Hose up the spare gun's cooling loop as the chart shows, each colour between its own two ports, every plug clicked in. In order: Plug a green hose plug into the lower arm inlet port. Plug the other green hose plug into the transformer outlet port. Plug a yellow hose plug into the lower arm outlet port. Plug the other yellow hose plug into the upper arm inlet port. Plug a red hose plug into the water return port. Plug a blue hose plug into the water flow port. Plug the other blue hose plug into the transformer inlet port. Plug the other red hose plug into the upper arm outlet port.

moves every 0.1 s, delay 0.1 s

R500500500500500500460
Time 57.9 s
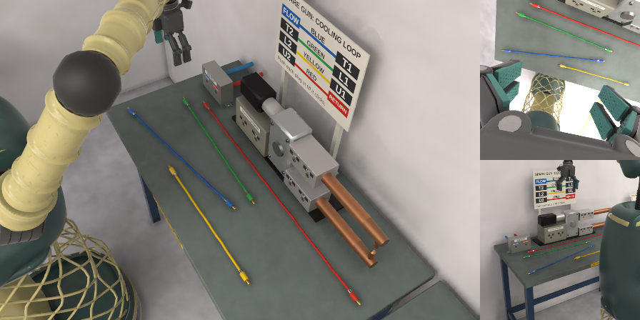C551 R453706523500600501553501415112e435634405

R503505498500501500460
R508515494500501500460
R515528489500505500460
R521539485500511500464e510507493
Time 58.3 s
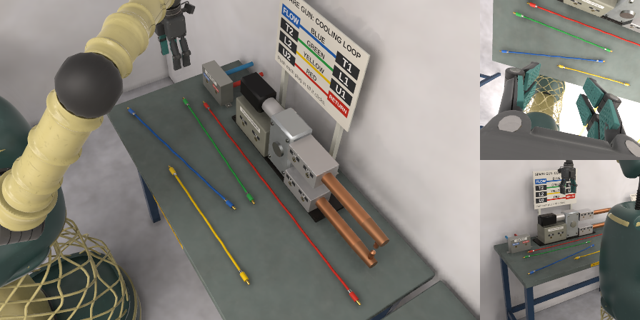C551 R456711521500600501551501414065e436635404

R525547482500518500500e511508494
R528552480500524500500e508506496
R529554479500527500500e506505500
R529554479500528499500e506505503
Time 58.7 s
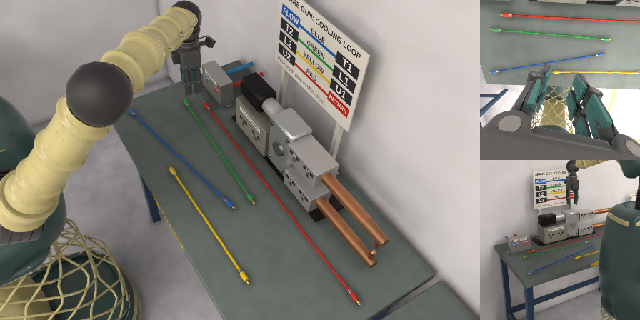C551 R468732513500600501523501403036e440638402

R529554479500527499500e507505506
R530553479500527500500e508506509
R530554479500528500500e510508513
R530554479500528499500e511509515
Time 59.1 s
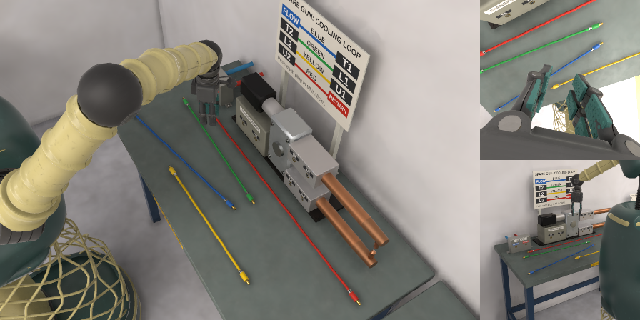C551 R481757504499600501481500402036e444641404

R529554479499528499500e512511517
R529554479499528499500e513514520
R529553480500527499500e514515521
R528552480500526499500e515517521
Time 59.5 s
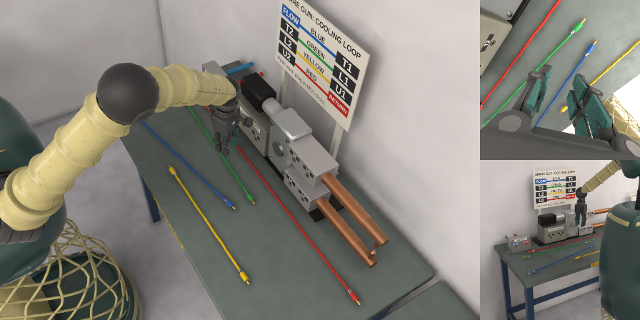C551 R494781495500600500442500418036e449647412

R526548482500524499500e515518520
R523543484500522499500e515519518
R518537488500517499500
R513531491500511499500
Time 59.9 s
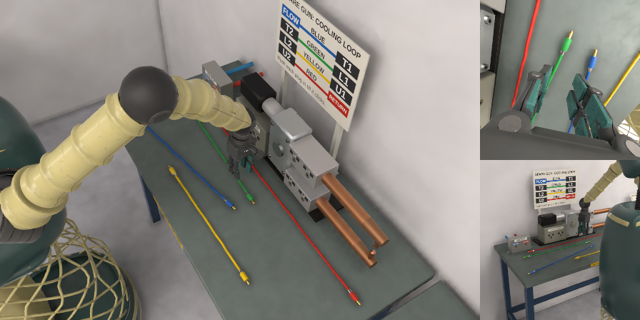C551 R505802487499600500417499444036e457655420

R508525495500506500500
R502519499500503500500
R500512500
R500504500
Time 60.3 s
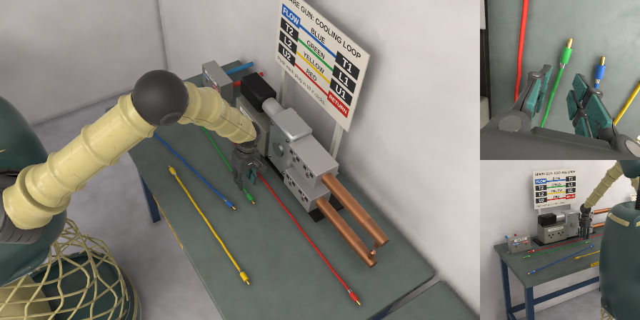C551 R508812485499600500413499451036e461661425

hold
hold
R500501500
R500509501e504506502
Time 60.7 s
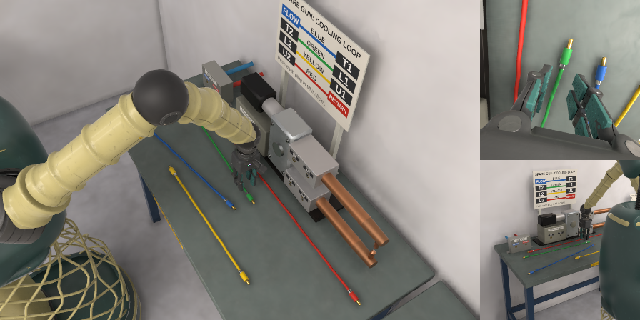C551 R508813485500600500413500451036e461662426

R500517501500501500500e507511506
R500520501e507511508
R500517501e506510507
R499513500e505508505
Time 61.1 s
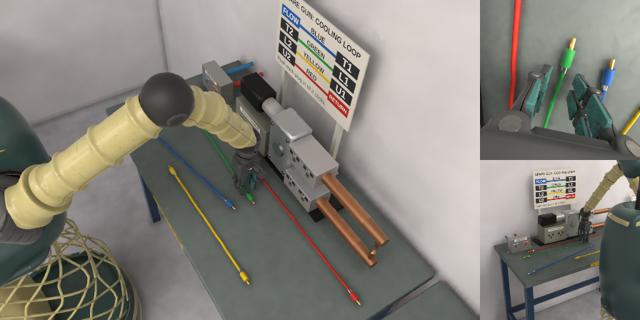C551 R509820485499600500412499452036e464666428

R499508500e503505503
R500504500
hold
hold
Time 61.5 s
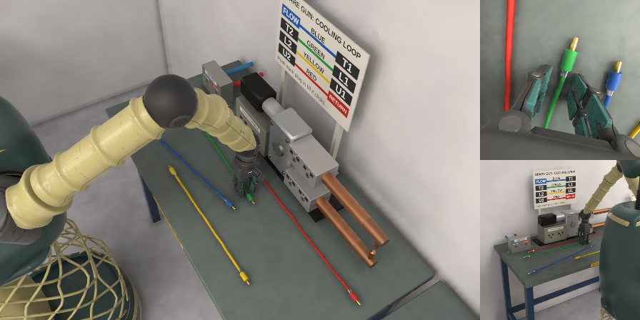C551 R509823485499600500412499452036e465668429

hold
hold
R500499500500500500464
hold
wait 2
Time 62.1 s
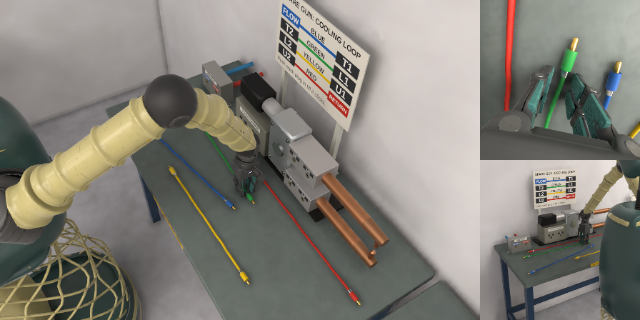C551 R509823485500600500412500452020e465668429

hold
hold
R499498500
R499489500500499500500
R501480499500496500500
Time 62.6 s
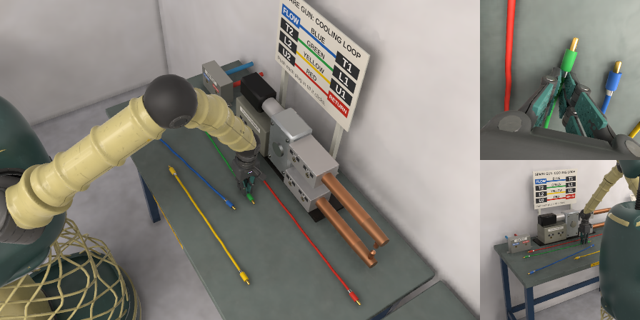C551 R509823485500600500412500452009e465668429

R504478495500485500500
R507483489500473500500e506499465
R510490484500467500500e511506458
R512495481500464501500
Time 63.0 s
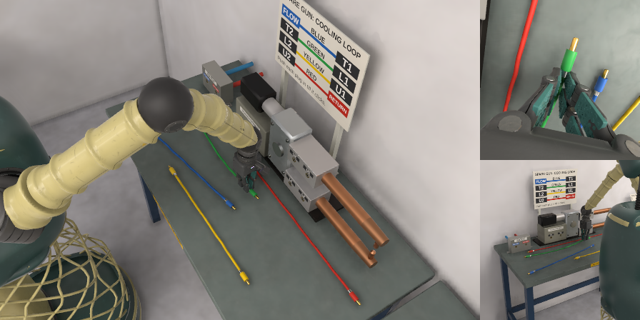C551 R510814483500600500426500433009e465665420

R512497481500464501500
R512497482501465500500
R511497482501464500500e510515462
R512498481500464500500e510517463
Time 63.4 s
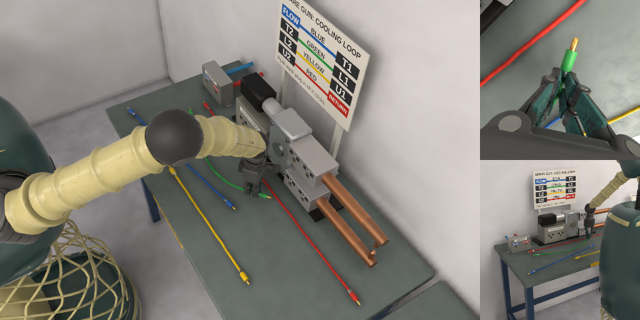C551 R516813474500600500471500404009e470670403

R514499483500464500500e509519466
R515499487500465500500e508519471
R517498496500467500500e508519482
R518498505500471500500e509518494
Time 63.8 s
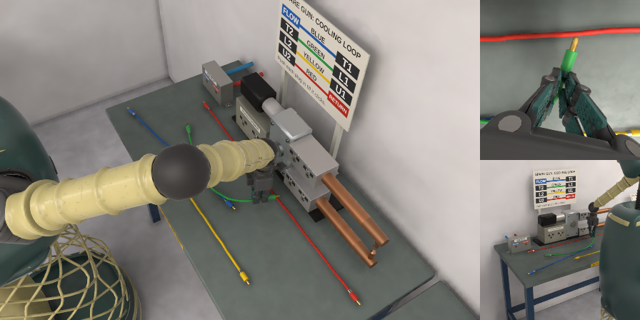C551 R522812467499600500525500403009e474678387

R516500508500482500500
R512500507500493500500
R505499504
R501499501
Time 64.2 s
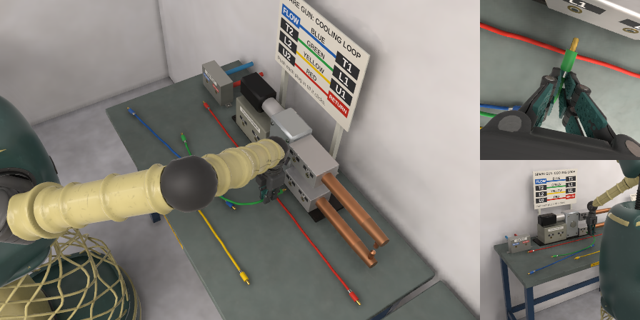C551 R529812469499600500552500414009e478684387

hold
hold
R500499501
R501499505
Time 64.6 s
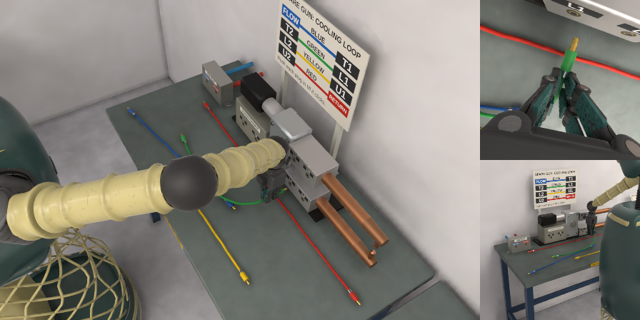C551 R529812469499600500552500414009e478684387

R502499509
R503500511
R504500511
R504500507
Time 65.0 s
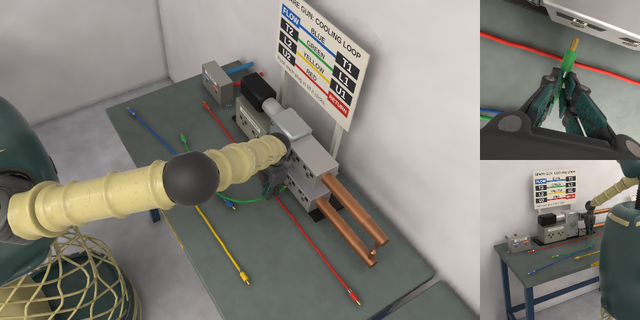C551 R531812473499600500552500415009e478685390

R503500503
hold
R500499501
hold
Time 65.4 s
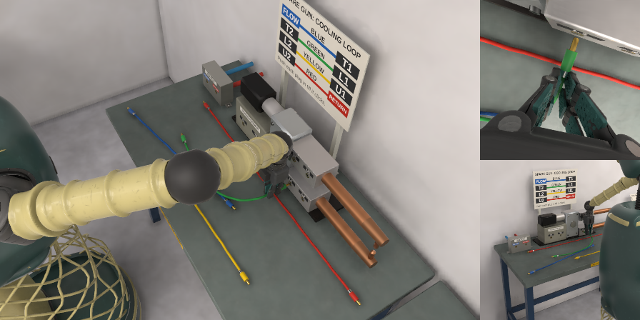C551 R532812474499600500552500414009e479685392

hold
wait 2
R501500501
R502501502
R503503503
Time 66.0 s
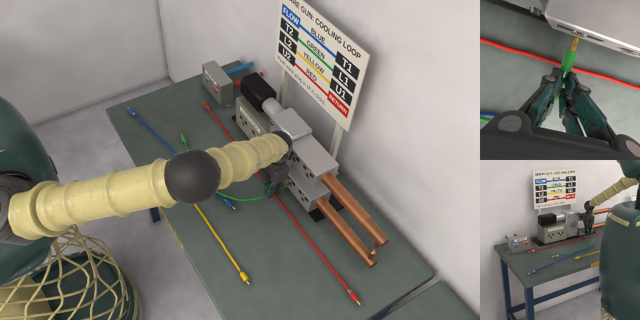C551 R532812475499600500552500414009e479685392

R504503503
R505501504
R506499504
R505499503
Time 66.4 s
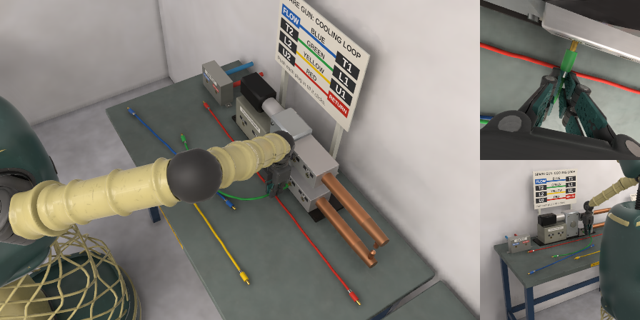C551 R534813476499600500552500414009e480687394

Re501503499
R501500501
hold
hold
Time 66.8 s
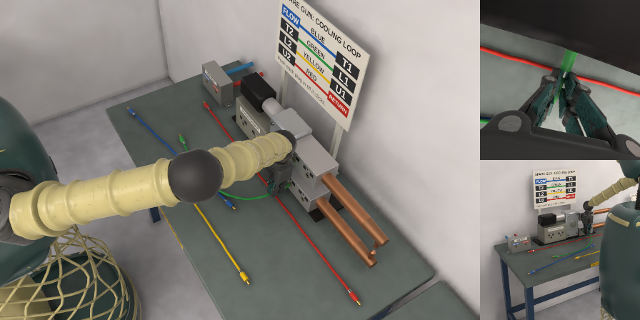C551 R535813476499600500552500414009e480688394

R503500503
R506500504
R509500506501500499500
R511500507501500498500
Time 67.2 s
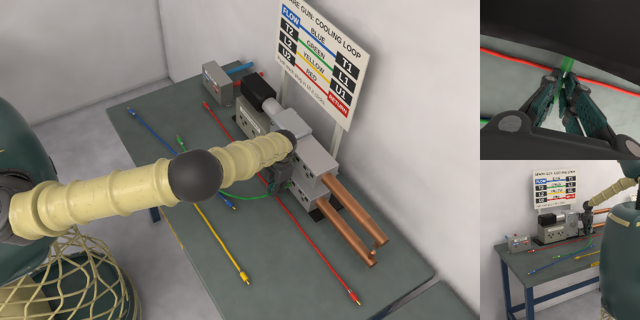C551 R535813476499600499552500414009e480688395

R511500507
R509500506
R507500505
R504500503
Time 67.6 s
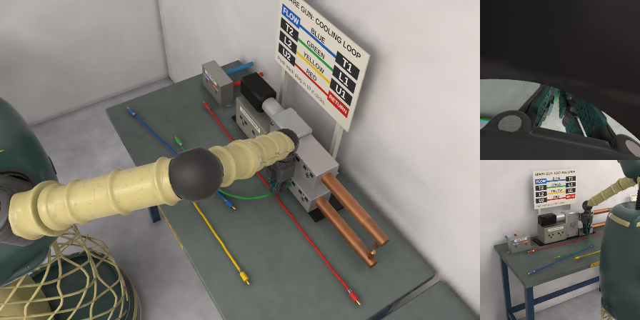C551 R536813477498600499552500414009e481689396

R501500501
R499499500501500499500
R498499500500499500500
hold
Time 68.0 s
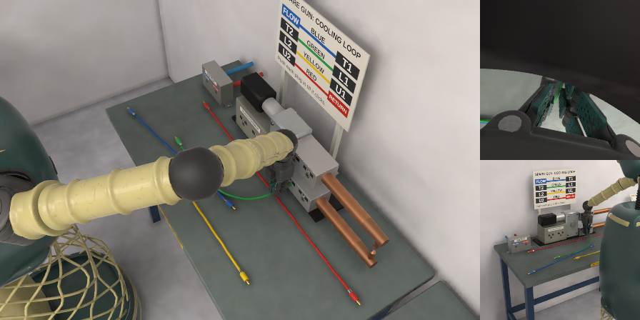C551 R536813477500600500551500414009e480688396

hold
R498499501500500501527
hold
hold
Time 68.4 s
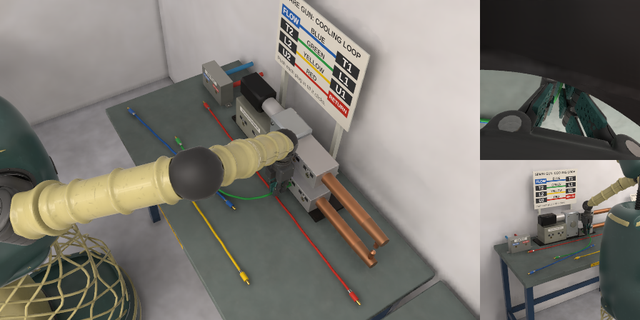C551 R536813477499600499551500414013e480688396

hold
R499497499
R494488498e497494491
R486479499500499499500e493487488
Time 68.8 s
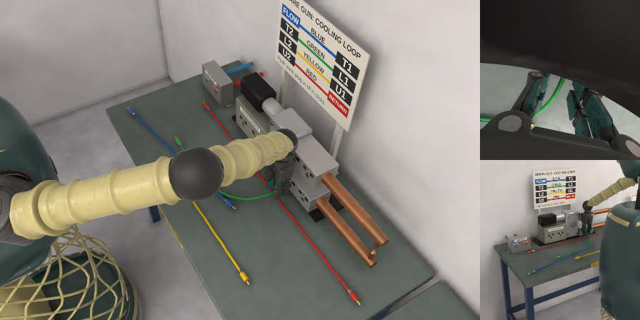C551 R536813477499600499552500414036e480688395

R468480508500495500500
R452486520500490500500
R443493529500481500500e492484510
R440498533500473500500e496491513
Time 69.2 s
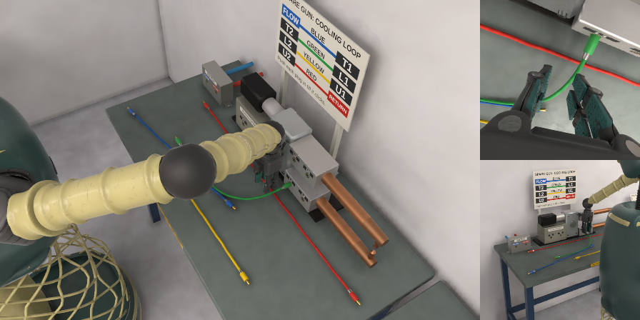C551 R523805480500600500558500419036e476680393

R440500534500469501500e498494518
R441501535500468501500e498496523
R441502537500468501500e499498526
R441501539500468501500e499500530
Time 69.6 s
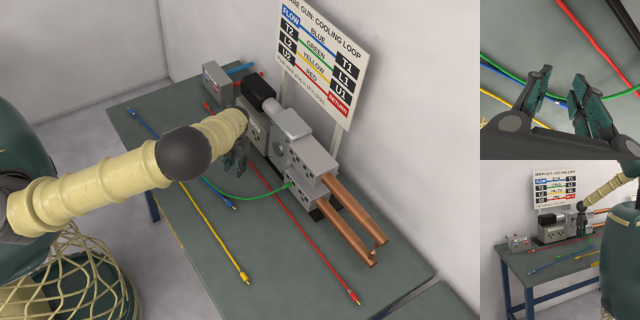C551 R497805495500600499587500451036e474676401

R443501540501468501500e499501534
R444502540501469501500e499503536
R446502540500469501500e498505538
R449502540500470501500e497507540
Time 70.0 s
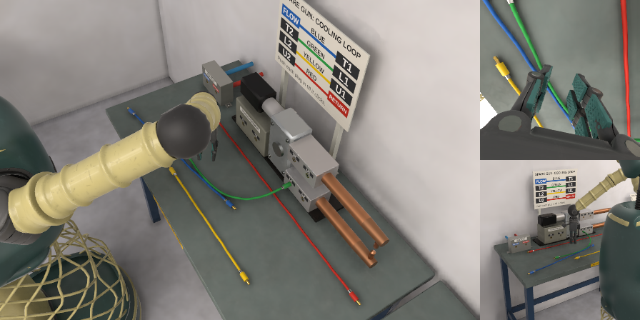C551 R471805512500600500600500498036e473676417

R456502540501473501500e497508538
R465503538501477501500e497510535
R475507532501482500500e498512531
R483511525501488500500
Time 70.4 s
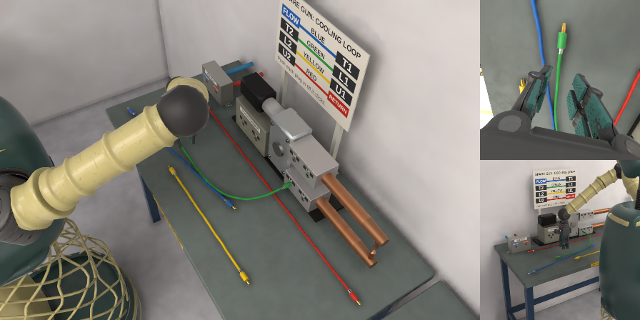C551 R452806529500600499592500539036e471679434

R492514514501494501500
R497515505
R500509500
hold
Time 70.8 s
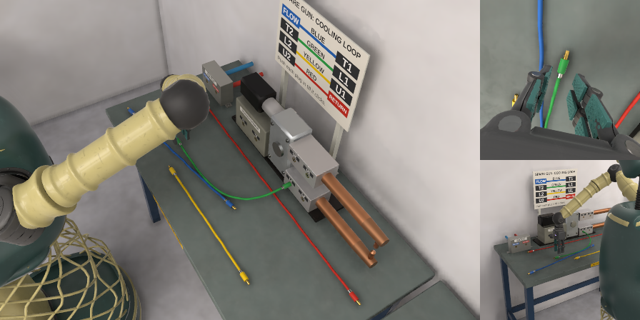C551 R447812536500600500587501549036e471684443

hold
hold
R501509501
R502517503500499500500
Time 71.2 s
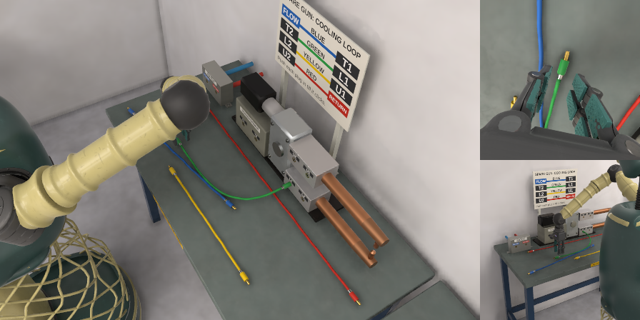C551 R447813536500600500587500549036e471684443

R501519503e503513509
R500517501e503511507
R499512500e501507505
R499508500e501505503
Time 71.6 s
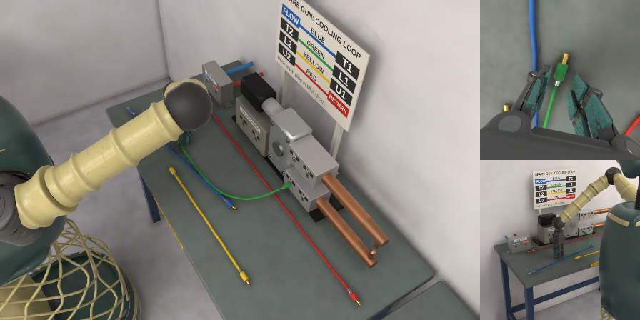C551 R447821537499600500587501550036e472688446

hold
R500501500
hold
hold
R500500500500500500464
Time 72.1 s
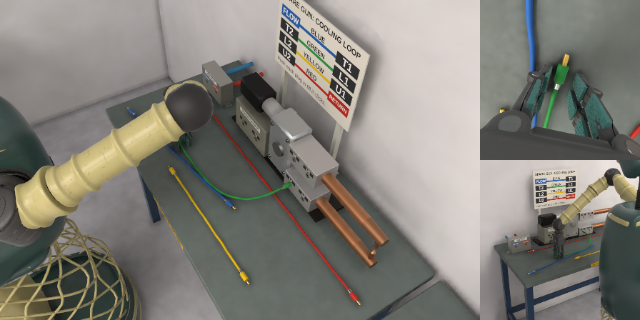C551 R447823537500600500587500550036e472690447

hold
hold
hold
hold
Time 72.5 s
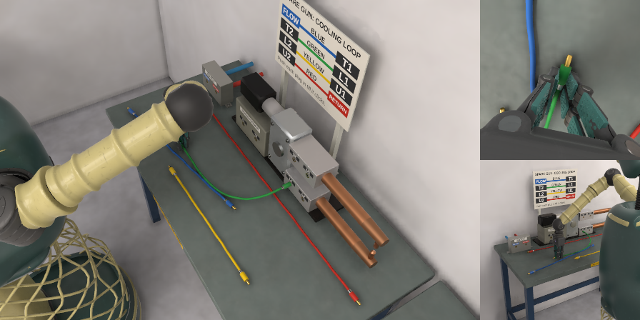C551 R447823537500600500587500550015e472690447

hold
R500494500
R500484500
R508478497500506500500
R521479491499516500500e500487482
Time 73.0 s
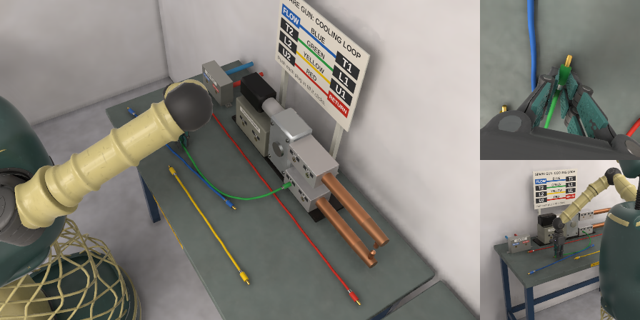C551 R448820537499600500587500550014e472688446

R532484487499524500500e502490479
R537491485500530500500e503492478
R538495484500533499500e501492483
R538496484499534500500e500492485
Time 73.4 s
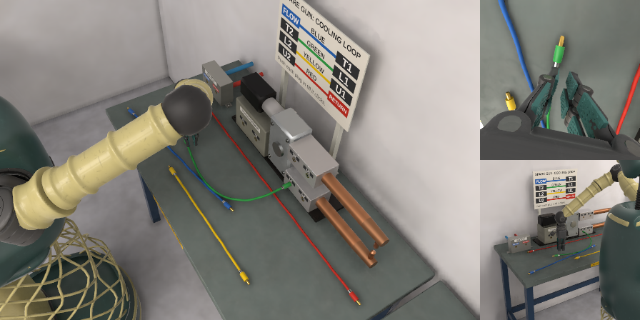C551 R460813532499600500598500518008e472683437

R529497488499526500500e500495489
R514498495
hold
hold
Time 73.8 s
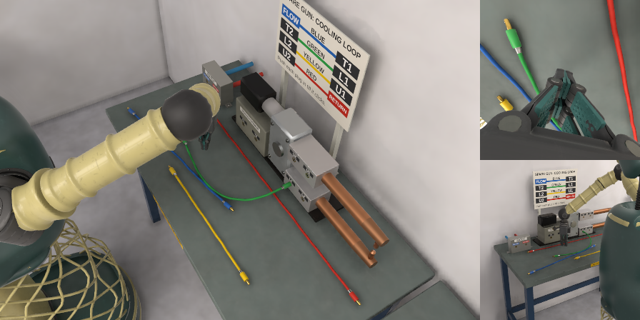C551 R472811527499600500598501482000e473681432

R489497505500495500536
R479495511500489500500
R468492517500481500500
R461491520500474500500e496501515
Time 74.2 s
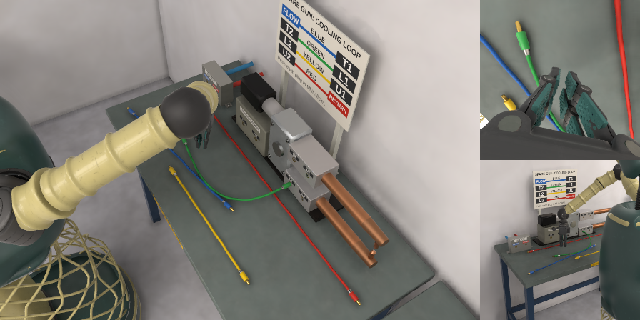C551 R468810529499600500599501490024e471680434

R464496518500474500500e498505515
R474503513501478500500e499507514
R486510508501485500500e501509510
R495514503500491500500
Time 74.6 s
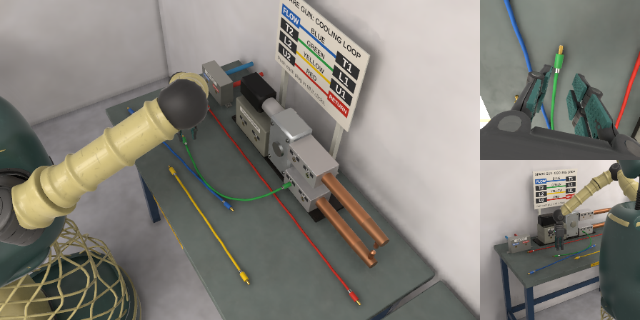C551 R453809537500600500596500527036e470681441

R499510500
hold
R500499500501500500500
hold
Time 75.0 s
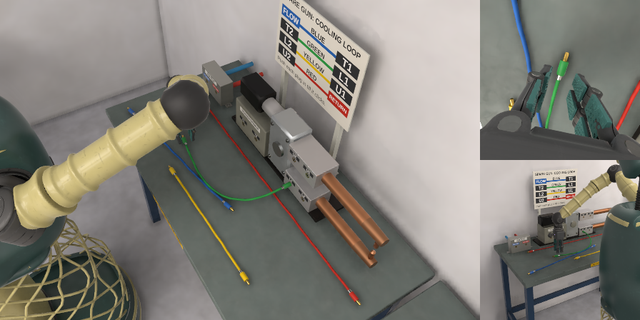C551 R452813537500600499594500534036e470684443

hold
R500509500
R500517500
R500519500
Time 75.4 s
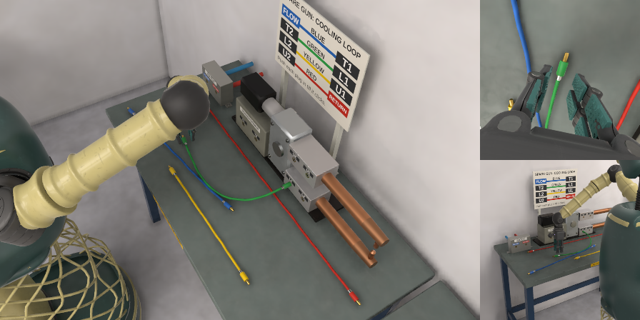C551 R452814537500600500594500534036e471684443

R500517500e503510506
R499513499e503509504
R499508499
R499504500
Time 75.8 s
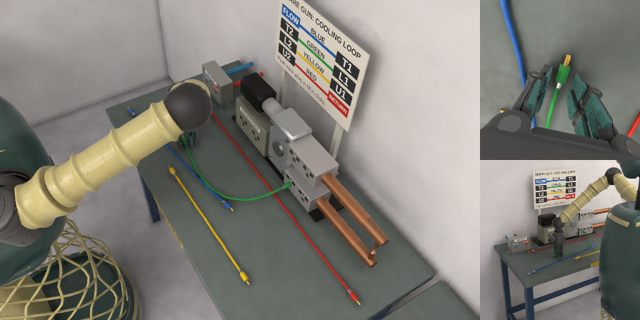C551 R452822537500600500594500534036e472689446

hold
hold
R500500500
R500500500500501500464
hold
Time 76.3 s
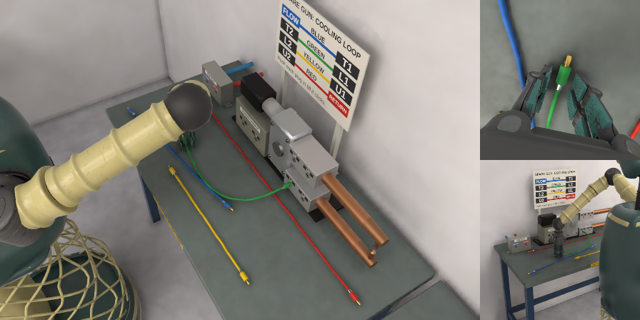C551 R452823537500600500594500534036e472689447

hold
hold
R500498500
R500488500
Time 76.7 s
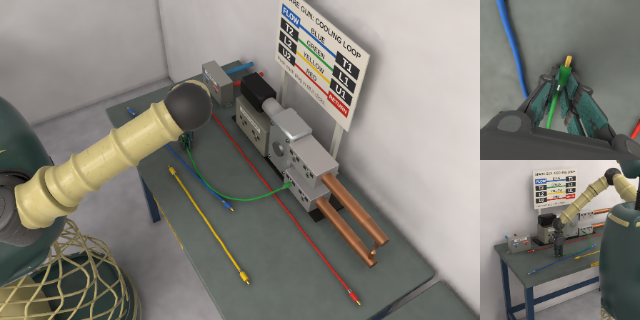C551 R452823537500600500594500534014e472689447

R503479499500502500500
R516477492500512500500e501488482
R530481486499523500500e503489477
R540488482499530500500e502490477
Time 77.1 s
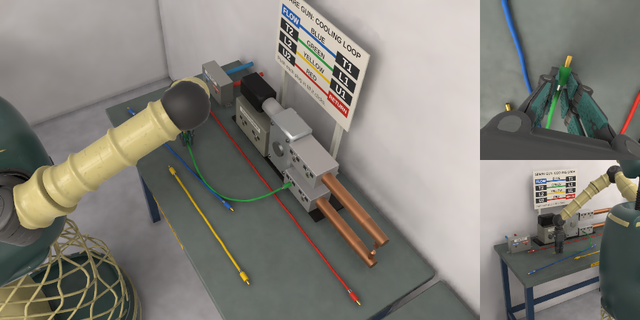C551 R455816536500600500597500526014e471685442

R542493482499533500500e502492479
R542495481499535500500
R541494481499535500500
R541495481500535499500e499492486
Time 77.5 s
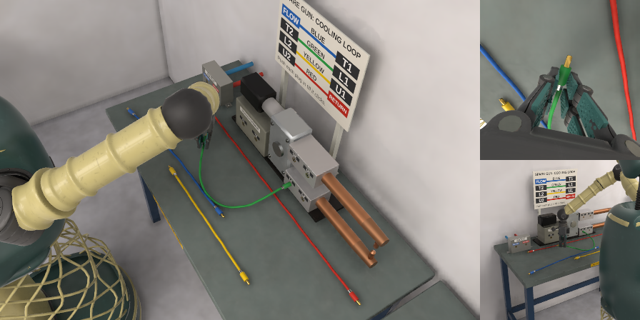C551 R473812528499600500597501477014e472681433

R542495482500535499500e500495487
R541495484499534500500e500496491
R539495487499531500500e500498495
R533497496499523499500e500501502
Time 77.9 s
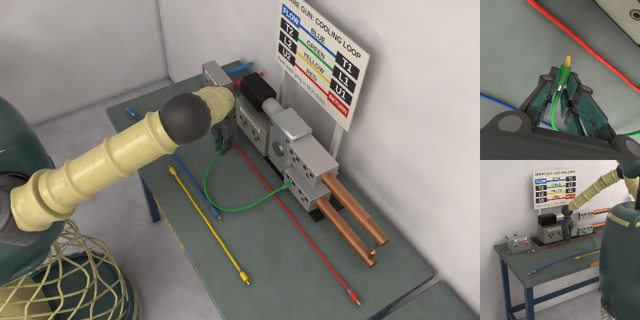C551 R491809520499600500572501431014e473679427

R526499505499515499500e501505507
R518500508500508499500
R512500507
R505499503500500500500
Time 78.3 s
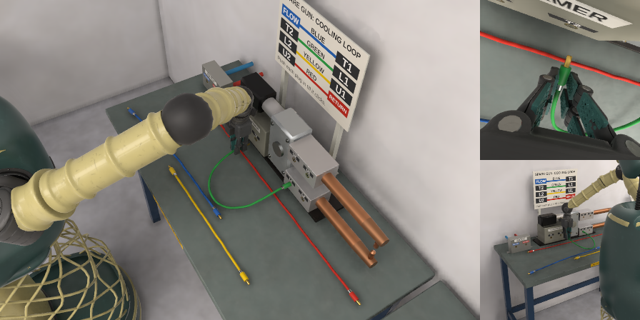C551 R503809521499600499552500414014e473681428

R501499501
hold
hold
hold
hold
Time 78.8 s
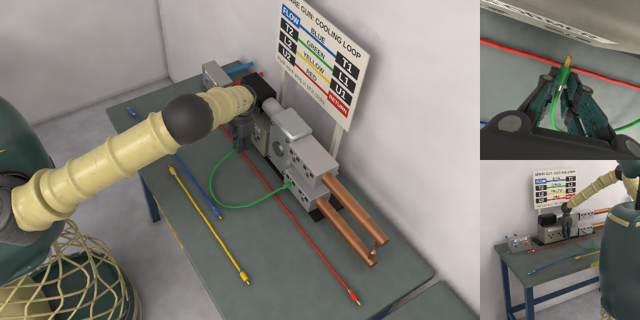C551 R505809522499600500552500414014e474681429

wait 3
R500499504
R502499508
R504500510
R505500510
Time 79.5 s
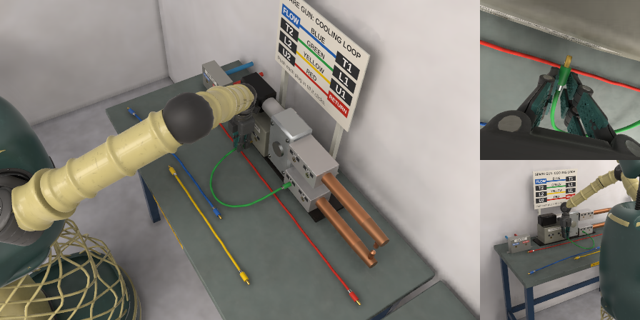C551 R505808524499600499552500414014e474682431

R504500506
R503499503
hold
hold
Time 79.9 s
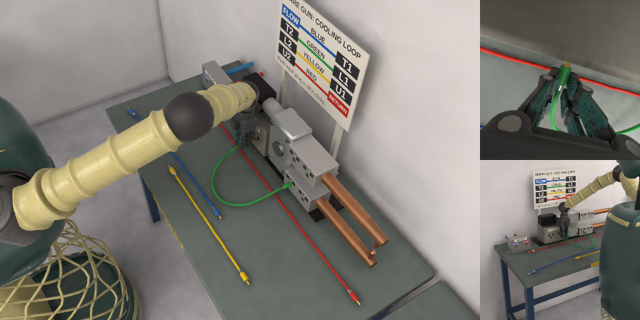C551 R507809526499600500552500414014e474684433

R500500500
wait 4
R501501501
R502502502
R503503503
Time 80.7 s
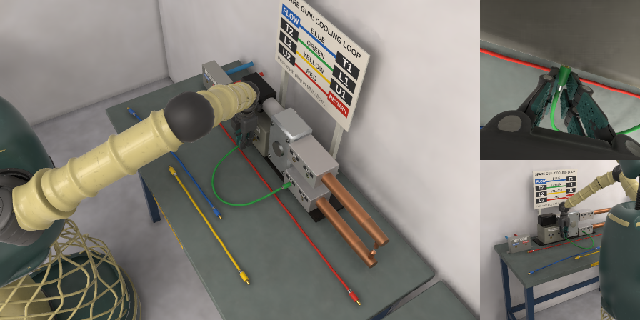C551 R508809526499600500552500414014e474684433

R504504503
R506502504
R507500505
R506500504
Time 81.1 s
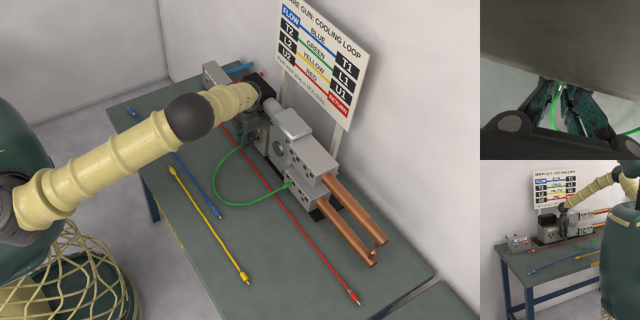C551 R509810527499600499552500414014e474685435

hold
hold
hold
R504500503
R507500505500500499500
